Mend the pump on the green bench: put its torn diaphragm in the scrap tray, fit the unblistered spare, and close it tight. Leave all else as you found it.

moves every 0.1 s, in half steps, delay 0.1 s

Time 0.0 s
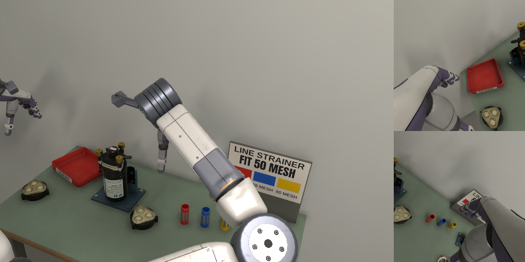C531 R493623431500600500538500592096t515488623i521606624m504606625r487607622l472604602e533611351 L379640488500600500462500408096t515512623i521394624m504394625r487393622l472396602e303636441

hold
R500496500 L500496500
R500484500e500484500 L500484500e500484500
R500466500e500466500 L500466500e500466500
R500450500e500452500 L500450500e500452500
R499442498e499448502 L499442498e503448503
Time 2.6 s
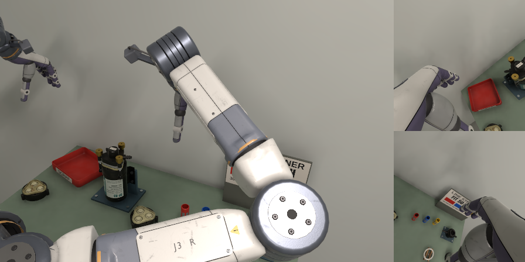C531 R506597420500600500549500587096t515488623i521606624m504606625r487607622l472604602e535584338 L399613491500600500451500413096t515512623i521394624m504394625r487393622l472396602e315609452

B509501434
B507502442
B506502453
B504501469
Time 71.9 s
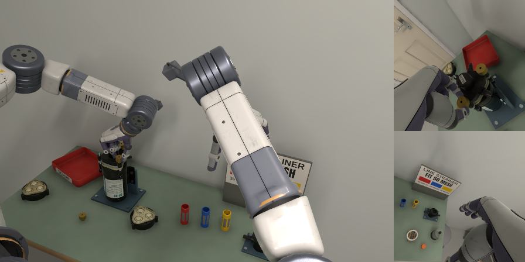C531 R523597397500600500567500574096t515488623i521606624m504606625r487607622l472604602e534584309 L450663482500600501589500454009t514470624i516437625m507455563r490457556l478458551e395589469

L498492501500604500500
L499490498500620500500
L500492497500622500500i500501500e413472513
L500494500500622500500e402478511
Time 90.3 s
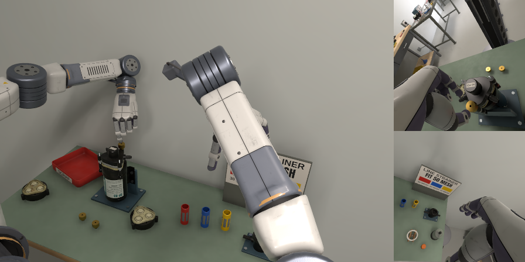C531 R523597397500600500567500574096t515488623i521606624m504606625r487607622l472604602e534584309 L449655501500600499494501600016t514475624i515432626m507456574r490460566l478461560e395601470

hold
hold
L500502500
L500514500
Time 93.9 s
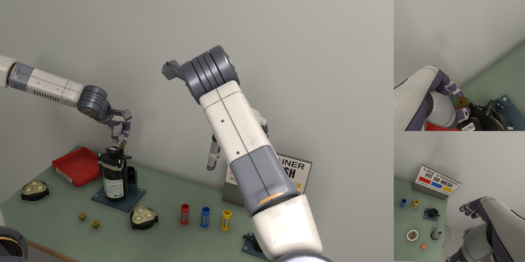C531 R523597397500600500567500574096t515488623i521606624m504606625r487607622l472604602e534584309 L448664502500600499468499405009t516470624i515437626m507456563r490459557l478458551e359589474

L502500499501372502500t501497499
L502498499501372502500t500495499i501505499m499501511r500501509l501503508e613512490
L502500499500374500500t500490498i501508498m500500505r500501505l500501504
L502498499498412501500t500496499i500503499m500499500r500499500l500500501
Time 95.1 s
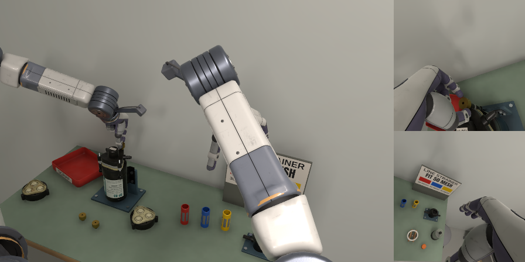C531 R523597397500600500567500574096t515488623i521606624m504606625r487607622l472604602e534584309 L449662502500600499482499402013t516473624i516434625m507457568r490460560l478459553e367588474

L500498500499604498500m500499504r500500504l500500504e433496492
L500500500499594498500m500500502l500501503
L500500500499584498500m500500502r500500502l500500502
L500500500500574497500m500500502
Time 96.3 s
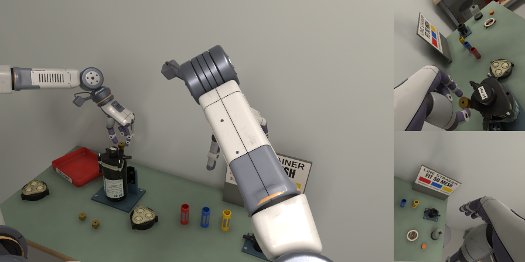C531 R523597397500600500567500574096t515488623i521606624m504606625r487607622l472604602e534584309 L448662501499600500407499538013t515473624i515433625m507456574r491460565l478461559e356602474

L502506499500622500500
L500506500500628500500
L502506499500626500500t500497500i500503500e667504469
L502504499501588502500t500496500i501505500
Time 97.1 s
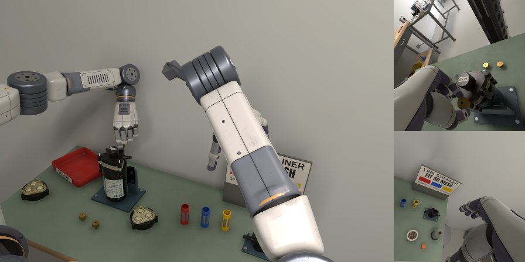C531 R523597397500600500567500574096t515488623i521606624m504606625r487607622l472604602e534584309 L449663501500600500492500600009t515471624i516438625m507456573r491460565l479461559e395606470

L500500500t505467486i506529486m500500497l501500497
Lt505467486i506530485m500500497r500500497l500500498
L500500500500482500500t504468486i506529486m500500497l500500498
L498500501500438500500t504470488i505526488m500500497r499500497l500500498
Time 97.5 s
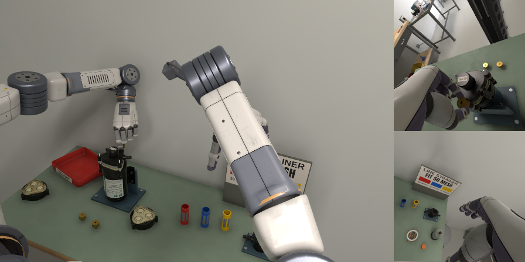C531 R523597397500600500567500574096t515488623i521606624m504606625r487607622l472604602e534584309 L449664501500600500491500600007t515469624i516440624m507456569r491460562l479460556e395606470

L498500501500398500500t503473490i504523490m500500497r499500497l500499498e367496531
L498500501500376500500t503477492i504520492m500500497l500499498
L497500500500374500500t504480493i501518493m500500497r500499498l500499498
L499500498500378497500t508481494m500500497r500499498l500499498e364482499
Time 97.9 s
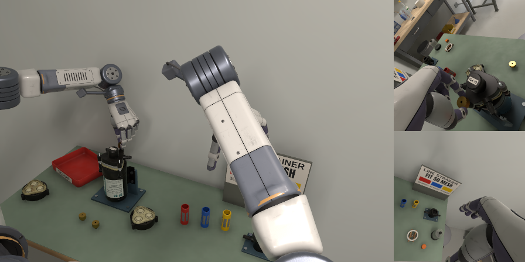C531 R523597397500600500567500574096t515488623i521606624m504606625r487607622l472604602e534584309 L449664501498600500431499573005t511468623i520439625m507456566r490460559l478459553e375605474

L500500500500386497500m500499498
Re501502502 L500500500500400497500t508482494i501517494r500499499l500499499e425460492
L500500500500416497500t507482494i501516494
L500500500502424499500t505483495i501515495r500498499
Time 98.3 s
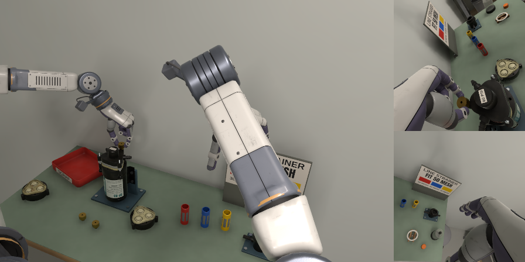C531 R523596397500600500567500574096t515488623i521606624m504606625r487607622l472604602e534585309 L449663501499600500400499508007t515469624i516438625m507455563r490459557l478458551e354601474

L500500497500426500500t504484495i502514495
L500500497500428500500t503484495i503515495e498460497
L500502497500428500500t503485495i502514495
L502502499501428502500i502516494e517468500
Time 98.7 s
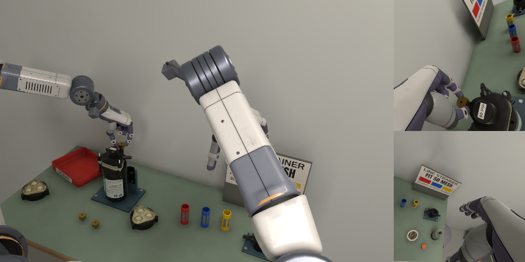C531 R523597398500600500567500574096t515488623i521606624m504606625r487607622l472604602e534585309 L449663501500600499408500460007t516469624i516438625m507455563r490457556l478458551e349594473

L502500499501420502500t503484495
L502500499501412502500t504482494i503519493
L502500499501402502500t504480493i504521492
L502500499501388502500e582494508
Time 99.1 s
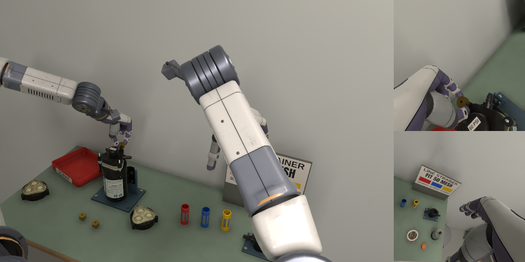C531 R523597397500600500567500574096t515488623i521606624m504606625r487607622l472604602e534585309 L449663501500600499443499418007t516468624i515438625m507455563r490457556l478458551e354590473

L501500502501378502500
L503500500502372503500i503522492e618498499
L503500500502372503500
L503500500502372503500e616512486
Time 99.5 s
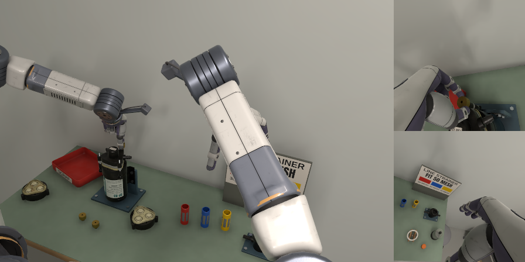C531 R523596397500600500567500574096t515488623i521606624m504606625r487607622l472604602e534585309 L448663501501600499521499402007t516469624i517438625m507455563r490457556l478458551e371590474

L502500499500390503500t503487496i501512496
L502498499500434503500t501498499i500502499
L501498502500494503500t501502500i500498500
L501496502500560500500t501503500i500498500
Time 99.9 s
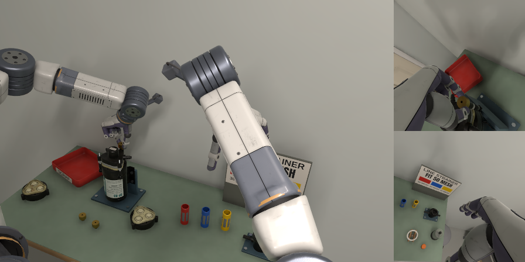C531 R523597397500600500567500574096t515488623i521606624m504606625r487607622l472604602e534585309 L449663501501600500573499431009t515470624i518437625m507455563r490457556l478458551e388592472

L500492503500604500500e418474512
L497492500500624500500t500501500e392474511
L499492498500628500500t500501500m500501502r500501501l500501501e389484506
L500496500500628500500i499500500m500501503r500501502e390496501
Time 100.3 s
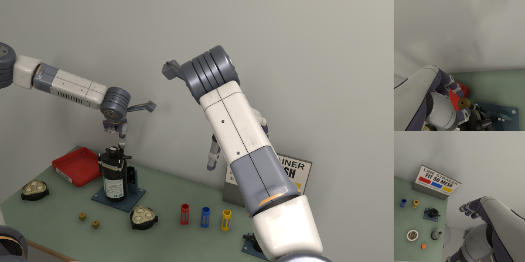C531 R523597397500600500567500574096t515488623i521606624m504606625r487607622l472604602e534585309 L449662501500600499513499401012t516472624i518435625m507455563r490457556l478458551e375589474

L501496502502622499500i499500500m500501503l500500501
L500498500500610497500m500500502r500500502l500500501e418502492
L500498500499598498500t499501500i499499500m500500504r500501504l500500503
L500498500499588498500r500502503l500500502e464498494
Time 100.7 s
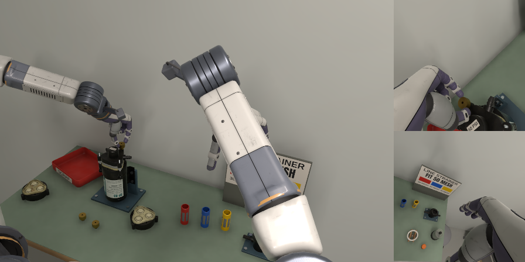C531 R523597397500600500567500574096t515488623i521606624m504606625r487607622l472604602e534585309 L449662501499600499438499421012t516472624i517435625m507456567r490458559l478459553e356589473

L500500503500578500500m499500503r500501503
L501498504500570497500m499500502r500500502l500500502
L501500502500568497500m500500502r500500502l501502503
L501500502499572498500i499499500m500500502r500500502l501502503e498550504
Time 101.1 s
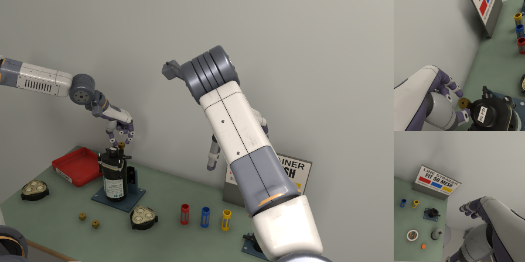C531 R523597397500600500567500574096t515488623i521606624m504606625r487607622l472604602e534585309 L449661501500600500407499462013t515473624i516434625m506456571r490460562l478459556e350589472

L498500501500578500500t500500501m500500502r500500502l501501503e506564505
L498502501500580500500m500500502r500500502
L500502500500588500500m500500502r500500502
L502502499500600500500
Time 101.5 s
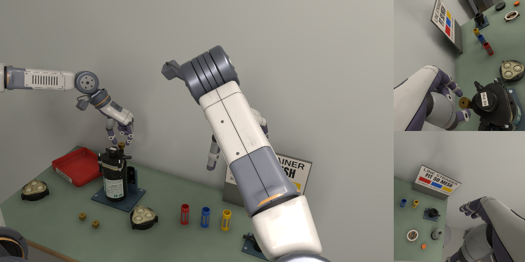C531 R523597397500600500567500574096t515488623i521606624m504606625r487607622l472604602e534585309 L449661502499600500401499513014t515473625i515433625m506456573r490460565l479460559e352599473

L500504497500612500500e595524505
L502506499500620500500
L502506499500626500500
L500508500500628500500e662506475
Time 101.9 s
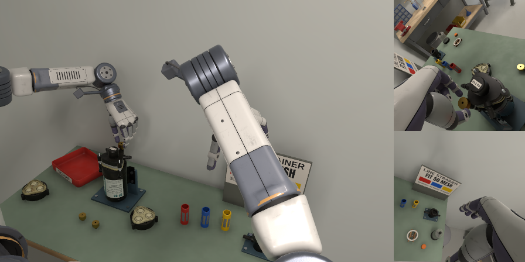C531 R523596397500600500567500574096t515488623i521606624m504606625r487607622l472604602e534585309 L449662501500600500437500578013t515473625i515433625m506456574r490460566l479460559e369605475

L500506500501608502500t500497499i500502499
L500502500501564502500t501486496i502513496m500500499r500500499l500500499
Lt500496500i500504500m500500501r499500500l500501500
Lt499501500i499497501m500500501r500500501
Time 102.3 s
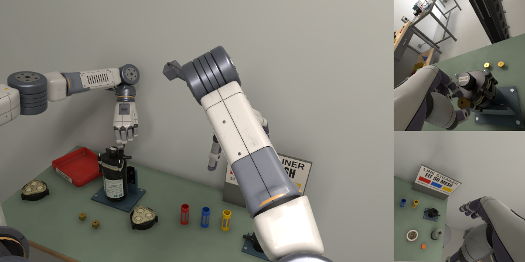C531 R524597397500600500567500574096t515488623i521606624m504606625r487607622l472604602e534585309 L449663501501600499492501600008t516471624i516438624m506456574r490460566l479460559e395606470

Lt501486496i501508498m500500499r500500499l501500500
Lt503472489i504523490m500500497r500500497l501500497
Lt505464484i506531485m500500497
L502500499501496502500t504466485i505529486m500500497r500500497
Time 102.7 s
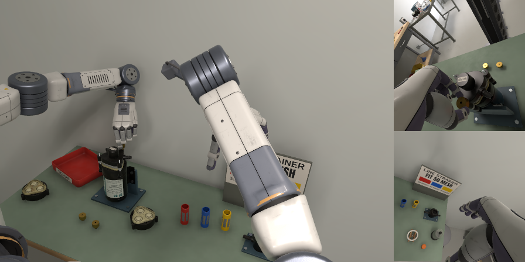C531 R523597398500600500567500574096t515488623i521606624m504606625r487607622l472604602e534585309 L449664501500600500492500600006t515469624i516439624m507456572r490460564l479461557e395606470

L500500500501460502500t504466484i506530485m500500497r500500497l501499498
L500500500502414499500t504467485i505528486m500500497l501499498e385496531
L498500501502382499500t504469487i503526488m500500497r500500497l500500498
L500500500500374497500t505472489i504524490m500500497l500500498
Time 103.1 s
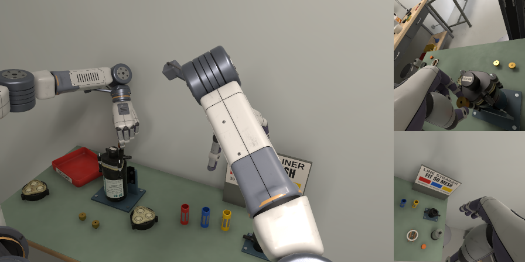C531 R523597397500600500567500574096t515488623i521606624m504606625r487607622l472604602e534585309 L449664501499600501457499590006t514468624i516439624m507456569r490460561l479460555e386606472

L501500502499378498500t505474490i503522491m500500497r500499497l500500498e362486503
L501500502499384498500t506477491i503519492m500500497l500499498
L501500502500394500500t505480493i503517494m500500497r500499498e411464493
L502500499502408499500t504481494i501516494m500499498r500499498l500499499
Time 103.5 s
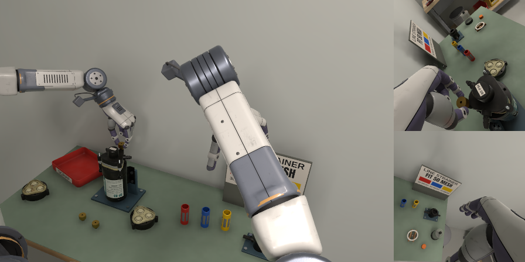C531 R523597397500600500567500574096t515488623i521606624m504606625r487607622l472604602e534585309 L449663501499600500408499540006t514468624i517438624m507456565r490459558l479460552e359603474

L500500500500420497500t505480493i502518493l500499499e460458492
L501500502500424497500i502517494m500499499r499499499
L501500502500426500500
L500500500498428501500t504479493i502519493r500498499
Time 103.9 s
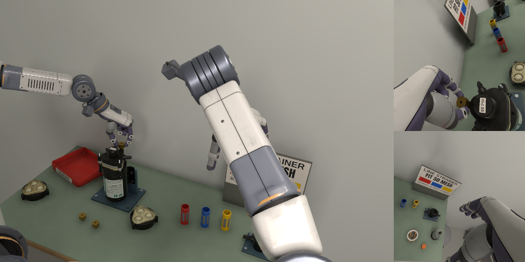C531 R523597397500600500567500574096t515488623i521606624m504606625r487607622l472604602e534585309 L449663501500600500403500477007t515469624i516438624m507455563r490458556l478459551e350596473

L500500500500428500500e512468499
L500500500500424500500
L500500500500414500500i503518493
L501500502500406500500t503481494i503517494
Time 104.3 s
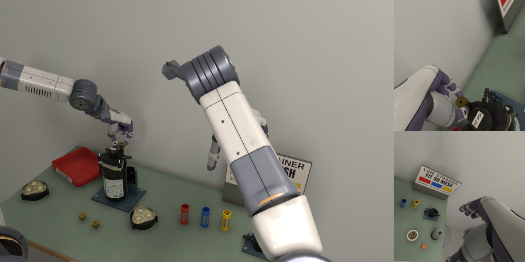C531 R523597397500600500567500574096t515488623i521606624m504606625r487607622l472604602e534585309 L449663501500600500425499434007t515468624i515438625m507455562r490457555l478459551e351590473

L501500502500394500500e572492507
L501500502500382500500t504482494i503516494
L500500503501374502500t503483494
L500500500500372503500e615504496
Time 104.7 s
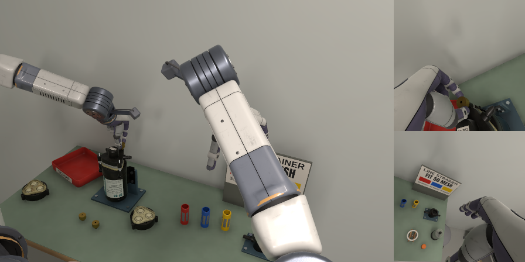C531 R523596397500600500567500574096t515488623i521606624m504606625r487607622l472604602e534585309 L449663501501600499489500401007t515468624i516438625m507455562r490457555l478459551e363589474

L500500500500370503500t503481493i502516494
L500500500500374503500t503482494i502515495
L499500498498410501500t502492498i501506498
L499498498498460501500t500501500i500499500
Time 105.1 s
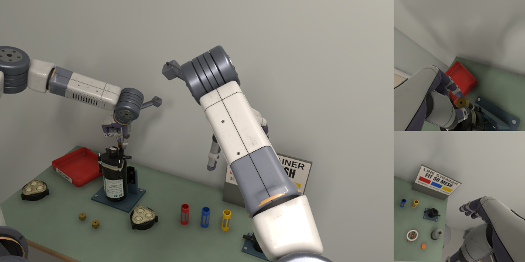C531 R523597397500600500567500574096t515488623i521606624m504606625r487607622l472604602e534585309 L449663502501600501566500425007t515469624i516438624m507455562r490457555l478459551e384591473

L499496498498530501500t500503500i500498500e482486503
L498494501498584501500
L499492498500616500500t501501500e401472512
L499492498500626500500e391482509
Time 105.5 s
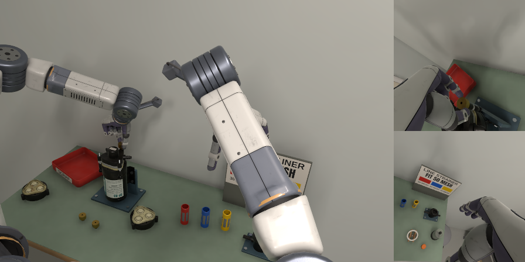C531 R523597397500600500567500574096t515488623i521606624m504606625r487607622l472604602e534585309 L449663502500600500544500410012t514472624i516436625m507455562r490457555l478459551e383590473

L500494497500628500500i500502500e382490504
L500498500497628500500t500501500i500501500m500500501
L500498500499618498500e407502493
L500498500499606498500i500501500
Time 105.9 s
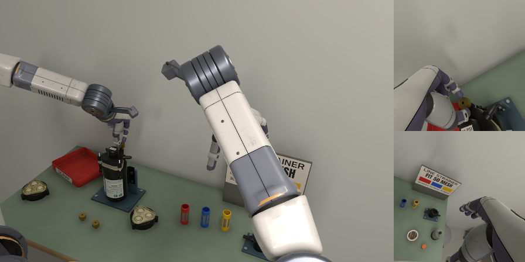C531 R523597397500600500567500574096t515488623i521606624m504606625r487607622l472604602e534585309 L449662501499600499461499408012t515472624i516436625m507455563r490457555l478459551e362588474

L502498499500594497500e453496492
L500500500499582498500
L501500502499574498500i501502499
L500500503499570498500
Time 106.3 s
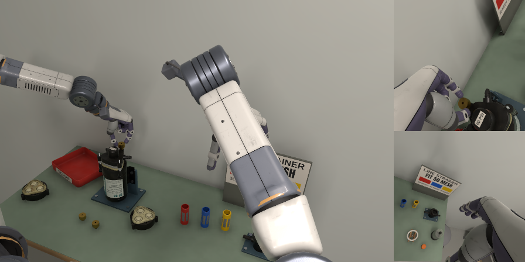C531 R523596397500600500567500574096t515488623i521606624m504606625r487607622l472604602e534585309 L449661501499600500415499447012t515473624i516436625m507455563r490457555l478459551e351588472

L501500502500570497500e495538504
L500500500502574499500e502562506
L499500498500578500500i499499501m500501501r500501502l500501501
L497502500500584500500i499497501m500501505r500502504l500501503
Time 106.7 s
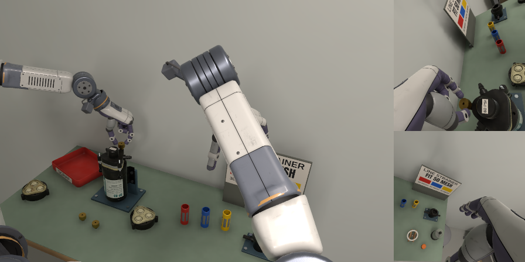C531 R523597397500600500567500574096t515488623i521606624m504606625r487607622l472604602e534585309 L449661501499600500400499493012t515473624i517438624m507455563r490457556l478459551e350595473

L500502500500594500500i499497501m500500506r500501503
L502504499500606500500m500500505
L502504499500616500500r500500502l500500502e612522505
L502506499500624500500m500501503l500500503
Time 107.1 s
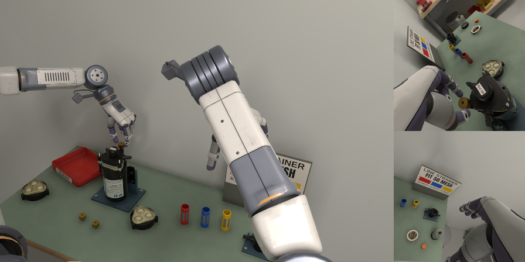C531 R523597397500600500567500574096t515488623i521606624m504606625r487607622l472604602e534585309 L449662501499600500416499554013t515473624i515434625m507456569r490458559l478460554e360603474

L501506502500628500500m499501503r500500502
L502506499500626500500t500497500i500503500m499500504r500502506l501501504e664502468
L500504497501586502500t501494499i501506499m500500502r500502505
L500500500t500499500i500502500m500499502
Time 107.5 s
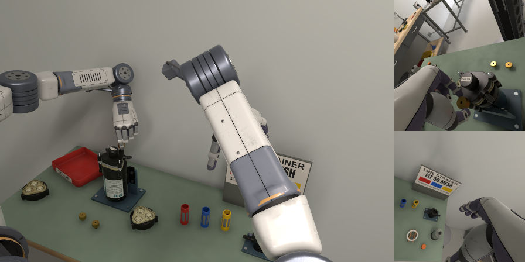C531 R523597398500600500567500574096t515488623i521606624m504606625r487607622l472604602e534585309 L449663501501600499484501599011t515472624i516436625m506457573r490460564l478460558e388606472

L497500502502508503500t500490498i501508498m500499500
Lt501477492i503520492m500500497r500499498l500500498
Lt503466485i505531484r500500497l501500497
Lt503470487i505528486m500500497r500500497
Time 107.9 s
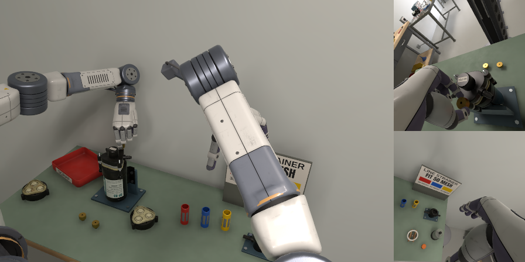C531 R523597397500600500567500574096t515488623i521606624m504606625r487607622l472604602e534585309 L449663501500600500492500600007t515469624i516439625m506456572r490460564l479461558e395606470

Lt503475491i504524490m500500497r500500497l501499497
L502500499500482500500t503477492i503522491m500500497r500500497
L503500500502438499500t502476491m500500497r500500497l500500498
L501500502500396500500t501481494i502517494m500500497r500500497l500500498e361496529
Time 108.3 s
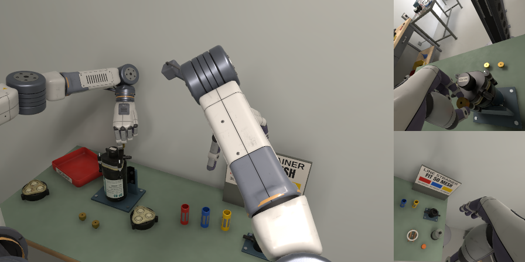C531 R523597397500600500567500574096t515488623i521606624m504606625r487607622l472604602e534585309 L449663501500600500484500599006t516469624i520440625m506456568r491460561l479460555e394606470

L498500501500376500500t502485495i495512495m500500497l500500498
L500498500500374497500t505483495i496516494m500500497r499499498l500499498
L501500502500380497500t504483495i501516494m500500497l500499498e372482501
L502500503500388497500t503484495m500499498r500499498
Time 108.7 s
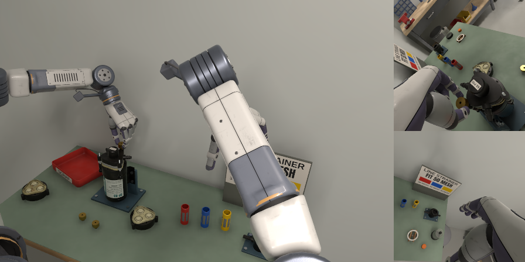C531 R523596397500600500567500574096t515488623i521606624m504606625r487607622l472604602e534585309 L449663501499600500418499557007t516469624i515439625m506456564r490459558l479459552e367605475

Re500500500 L501500502500402497500t502485495i502514495r500499499l500499499e427460491
L501500502502414499500t501488497i502511497m500499499
L500500503500422500500t500489497r500498499
L501500502500426500500t500494498i501507498
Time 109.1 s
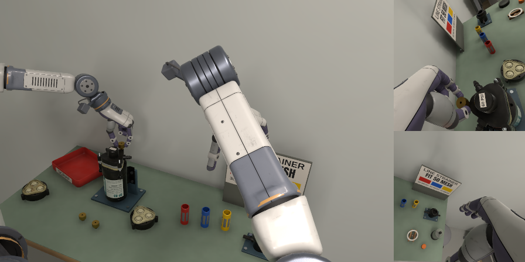C531 R523597397500600500567500574096t515488623i521606624m504606625r487607622l472604602e534585309 L449663501499600500400499496008t517469624i516438625m506455563r490458556l478458551e352598473

L500500500499428498500
L500500500500428500500t499495499i500506498m500500501e506462498
L498500501500426500500t500493499i501507498r499500500
L498500501500418500500t501491498i502510497
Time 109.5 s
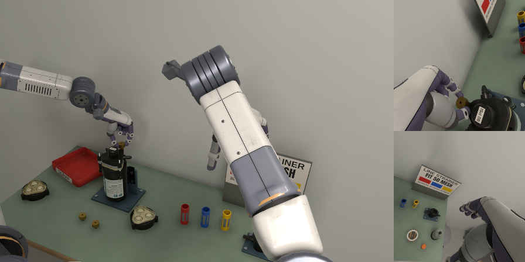C531 R523597397500600500567500574096t515488623i521606624m504606625r487607622l472604602e534585309 L449663501499600500414499450009t516470624i515438625m507455563r490457556l478458551e350592473

L498500501500410500500t501492498e538490505
L500500503500402500500i501510497
L500500503500388500500t501491497i501512496e583490506
L498500501500378500500t500492498i501511497m500500499
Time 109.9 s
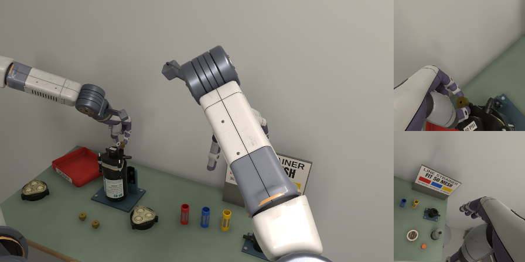C531 R523597397500600500567500574096t515488623i521606624m504606625r487607622l472604602e534585309 L449663501500600499459499409008t517469624i516438625m507455563r490457556l478458551e357589473

L498500501501372502500t500493498i501508498
L497500500501370502500t500492498i501509498e616510493
L499500498501372502500i501508498
L499498498500392503500t500495499i501505499
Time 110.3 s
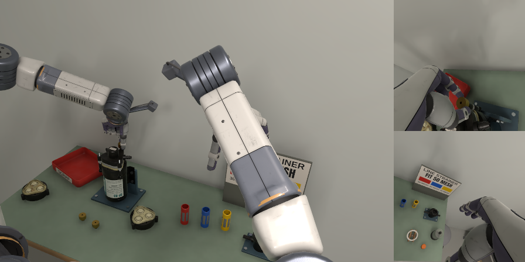C531 R523597397500600500567500574096t515488623i521606624m504606625r487607622l472604602e534585309 L449663502501600500543499410008t517470624i516438625m507455562r490457556l478458551e377590474

L499500498498438501500t500499500i500501500
L499498498500498500500t500502500i500498500e506492498
L497494500500562500500t501503500i500498500
L497492500500604500500t500502500
